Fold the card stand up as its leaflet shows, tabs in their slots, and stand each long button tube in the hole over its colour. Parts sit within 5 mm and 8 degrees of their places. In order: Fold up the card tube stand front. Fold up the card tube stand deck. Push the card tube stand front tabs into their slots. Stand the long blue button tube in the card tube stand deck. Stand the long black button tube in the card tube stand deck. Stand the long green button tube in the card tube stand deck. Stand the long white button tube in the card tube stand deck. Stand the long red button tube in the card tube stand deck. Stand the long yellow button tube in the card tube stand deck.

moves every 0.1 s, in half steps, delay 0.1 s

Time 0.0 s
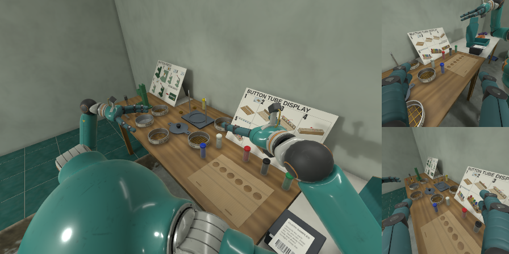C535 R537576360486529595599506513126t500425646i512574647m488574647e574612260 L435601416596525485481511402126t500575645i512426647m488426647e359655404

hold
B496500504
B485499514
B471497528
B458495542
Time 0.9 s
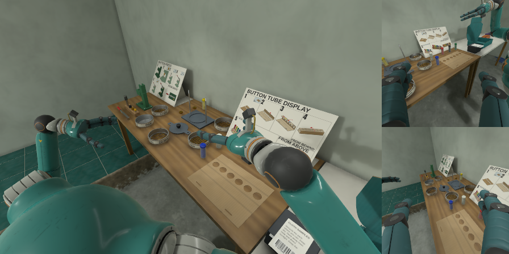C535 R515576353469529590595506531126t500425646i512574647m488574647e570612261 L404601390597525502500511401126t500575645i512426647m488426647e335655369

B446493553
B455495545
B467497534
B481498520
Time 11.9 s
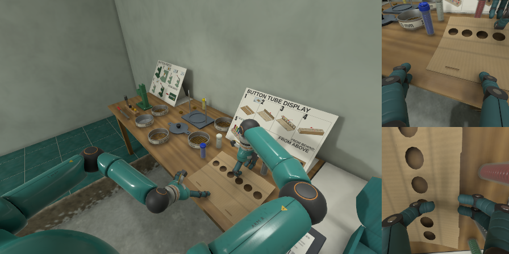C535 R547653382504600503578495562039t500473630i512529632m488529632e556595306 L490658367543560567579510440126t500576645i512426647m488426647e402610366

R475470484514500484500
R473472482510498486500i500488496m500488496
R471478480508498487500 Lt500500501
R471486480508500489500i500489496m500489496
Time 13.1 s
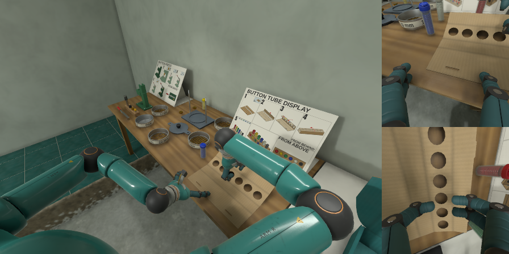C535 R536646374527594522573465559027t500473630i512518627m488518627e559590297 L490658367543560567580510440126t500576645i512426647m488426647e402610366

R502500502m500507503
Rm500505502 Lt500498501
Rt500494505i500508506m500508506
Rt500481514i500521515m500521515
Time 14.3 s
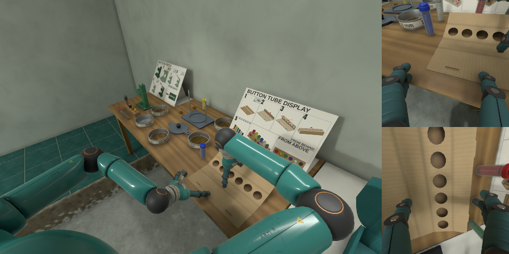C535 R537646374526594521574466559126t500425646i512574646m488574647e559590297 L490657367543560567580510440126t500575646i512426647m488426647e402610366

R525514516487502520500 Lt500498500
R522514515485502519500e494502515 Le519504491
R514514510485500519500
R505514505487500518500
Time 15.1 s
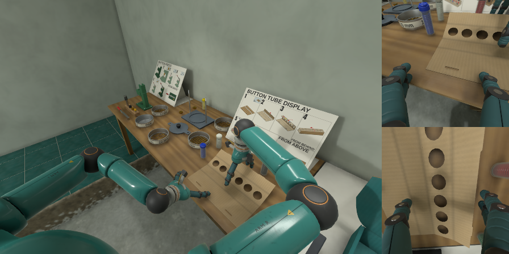C535 R540651376500600501579499561126t500425646i512574646m488574647e557592303 L490658367543560567580510440126t500575645i512426647m488426647e402611365

R477502483503500495500 Lt500497502
R484498486507500491500
R486496488507500491500i500496502
R484496488505500493500i500494503m500494503
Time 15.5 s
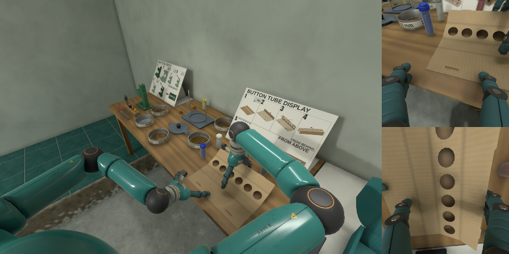C535 R536650373505600504579494561126t500425646i512579644m488579644e558592301 L490657367543560567579510440126t500575646i512426647m488426647e402610366

R482498487503500493500i500492504m500492504
R479500483503500493500i500490504m500490504
R477504483503500495500i500488505m500488505
R477510483i500486505m500486505
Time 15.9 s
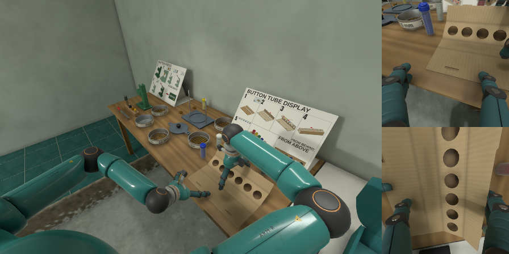C535 R534648371510599508578487561126t500425646i512581644m488581644e559590298 L490657367543560567579510440126t500575646i512426647m488426647e402610366

R479516483i500486506m500485506
R479518483496498501500i500485506m500485506
R479518483498498500500m500488505
R480512485500500500500i500491503m500491503
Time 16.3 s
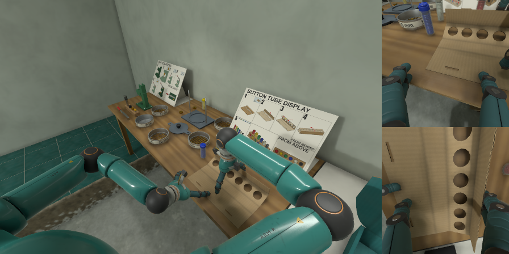C535 R529649367512599510578484561126t500425646i512572647m488572647e559590297 L490658367543560567580510440126t500575646i512426647m488426647e402611366

R484494486498500502500 Lt500497501
R486474490497500505500i500492503m500492503
R480470485495500505500i500494502m500493502
R473474480495500505500m500495501
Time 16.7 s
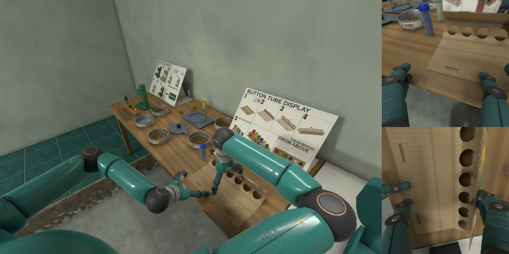C535 R526646365512599510578485561126t500425646i512570648m488570648e560589297 L490658367543560567579510440126t500575646i512426647m488426647e402611366

R468480475493500509500i500497501m500496501
R466484475490500512500m500497501
R470488478488500514500i500498501m500498501 Lt500497501
R478490485489500518500i500498501m500498501
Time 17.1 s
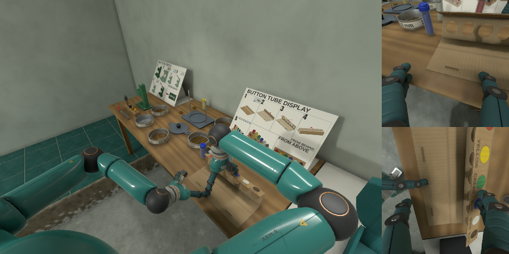C535 R519641359506600505579492561126t500425646i512571648m488571648e559587296 L490657367543560567580510440126t500575646i512426647m488426647e402611366

R505478507494504525500i500498500m500499501
R535466531499510533500i500498500m500498501e505488479
R553478545501514536500i500499500m500499501
R554498547501516534500i500501499m500499500
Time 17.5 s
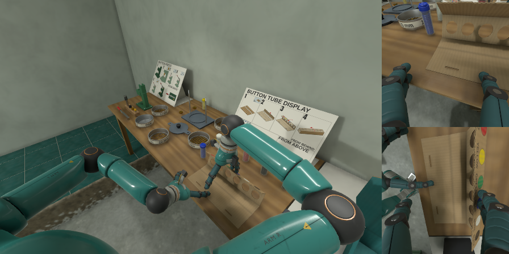C535 R521635362487599502581509557126t500425646i512570648m488572648e560586294 L490658367543560567580510440126t500575645i512426647m488426647e402611366

R546520539501518532500i500503499
R535532531501518532500i500504499m500499500
R521538519503520530500
R508536511502520528500m500500499
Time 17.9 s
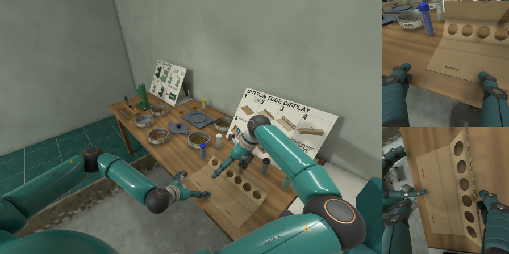C535 R528638369467594505583527548126t500425646i512572647m488572647e561589293 L490658367543560567580510440126t500575645i512426647m488426647e402611366

R494520499502522526500
R480504489503520522500
R466494475504512514500m500497502
R456492464505500503500
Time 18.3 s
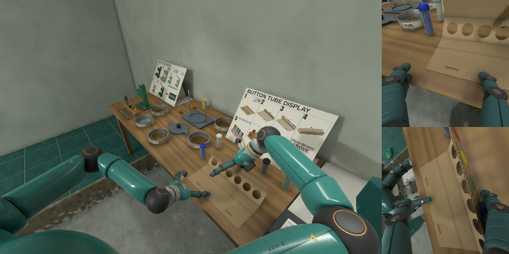C535 R527642369451586513583542536126t500425646i512574647m488576645e562590288 L490658367543560567579510440126t500575645i512426647m488426647e402611366

R456488460506492497500m500495503
R459486460509490495500
R459486456515486492500m500493503
R456488452519484489500m500492503
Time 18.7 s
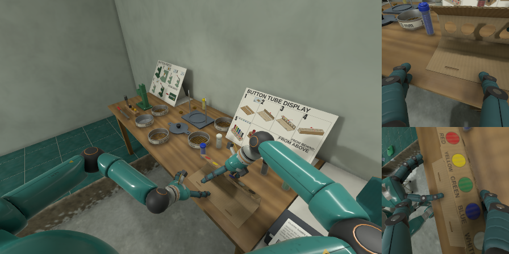C535 R517639360452586517582537543126t500425646i512574647m488578645e563585279 L490658367543560567579510440126t500575645i512426647m488426647e402611366

R454494450520482485500m500491504
R454504450520482483500m500491504
R456522450518482483500m500491503
R461532455514482486500
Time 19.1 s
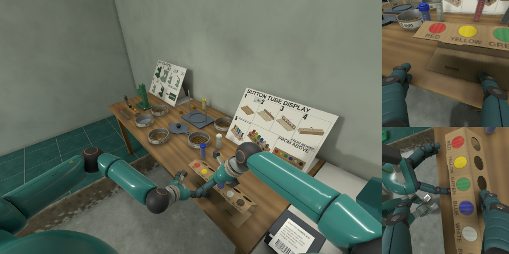C535 R507638349460588524579520558126t500425646i512574647m488575647e562579269 L490657367543560567579510440126t500575645i512426647m488426647e402611366

R476524473509488491500m500492502
hold
R500502500m500496502
Rm500498501
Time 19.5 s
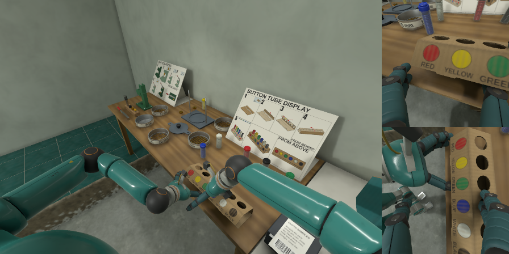C535 R503642344464589527576511564126t500425646i512574647m488570648e562577265 L490658367543560567580510440126t500575645i512426647m488426647e402611366

Lt500496502
R505504503i500499500m500498501
R509504507m500499501
R514506510m500499500
Rm500500499
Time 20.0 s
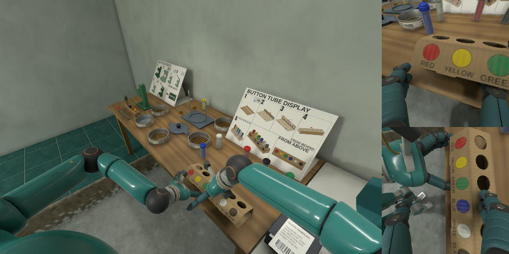C535 R503642345463589527576512564126t500425646i512574647m488571648e562577265 L490657367543560567580510440126t500575646i512426647m488426647e402611366

Rm500502499
Rm500503499
Rm500503499
L498522500
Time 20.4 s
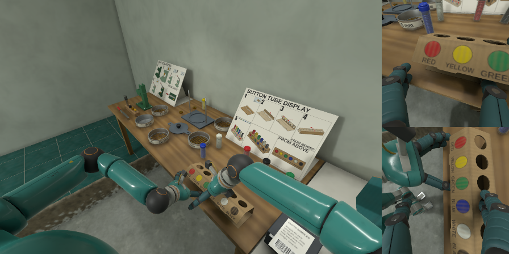C535 R504642345463589527576511564126t500425646i512574646m488573647e562577265 L490657367543560567580510440126t500575646i512426647m488426647e402611366

L499508496
L497492490504502516500
R502502502 L481488481t500497501e508476499
L465486471e499464504
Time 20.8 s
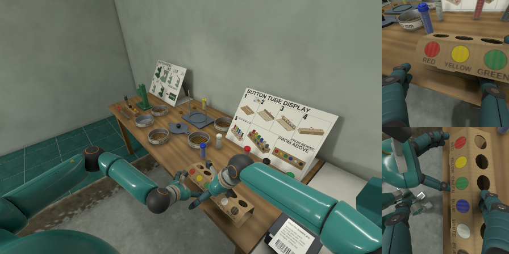C535 R505642345463589527576512564126t500425646i512574646m488574646e562577265 L490657366541562567579513440126t500573647i512426647m488426647e403609365

L456476464505500503500t500502499e501442504
Ri500499501 L458464466t500503499e502428502
L477444481t500503499e496432503
Ri500498501 L498432498t500502499e494446501
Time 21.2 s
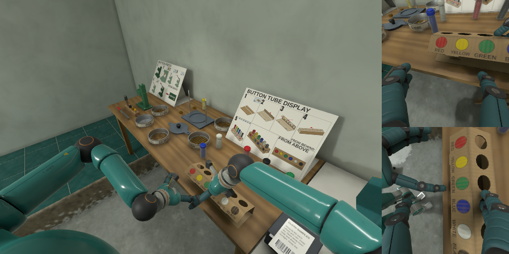C535 R505642346463589527576512564126t500425646i512575646m488574646e562577266 L481650359540561568578517440126t500574646i512426647m488426647e403599366

L516446514
L530472524498500500500
R502502502i500497501 L534500525
R504498501 L527514520
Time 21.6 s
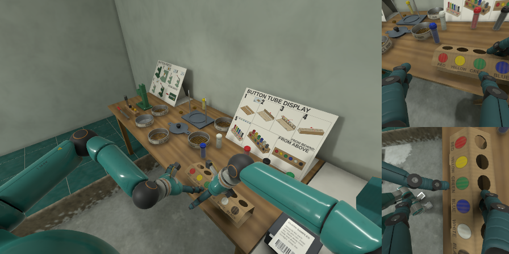C535 R505642346464589527576511564126t500425646i512575646m488574646e562577265 L485641362539562568578516440126t500575645i512426647m488426647e403591366

R502480498 L516514512
R504466499498498500500 L505506505
R528478522494494499500i500499500
R551504545490488498500i500501500
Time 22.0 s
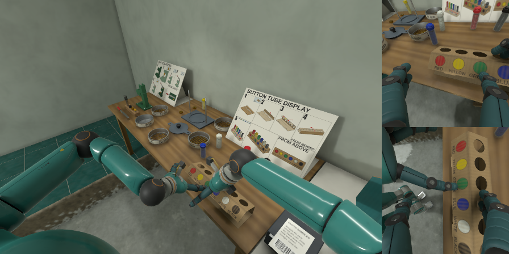C535 R506638346463589526575512565126t500425646i512572647m488574646e562576265 L488643364540562568578516440126t500575645i512426647m488426647e404592365

R556538552485482492500
R543560542482476487500e506548580
R509568519485474482500
R483562496491478481500 L498504500
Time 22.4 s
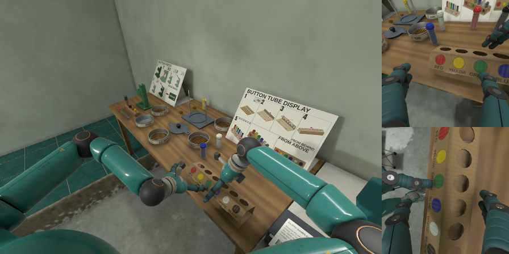C535 R516646355467594510566515574126t500425646i512574647m488574646e563584278 L488643364540562568578516440126t500575645i512426647m488426647e404592365

R476544485499488480500 L498520498
R480524487506496485500 L498534498
R487510492505498491500 L504534501
R495506495502500498500 L509528507
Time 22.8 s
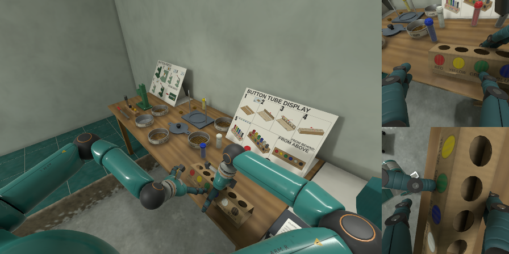C535 R512654353478597508561507579126t500425646i512577645m488574646e563588284 L487647364540562568578516440126t500575645i512426647m488426647e404594365

Ri500495502 L509516507
Ri500494502
Ri500493502
hold
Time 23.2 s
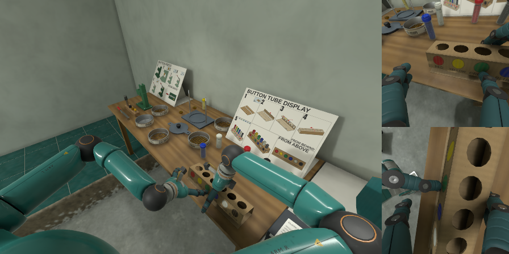C535 R512654353479597509561506579126t500425646i512577645m488574646e563588284 L488650365540562568578516439126t500575645i512426647m488426647e404597365

Ri500493503 L503504504
L509520509
L514532512
Ri500493503 L514528510
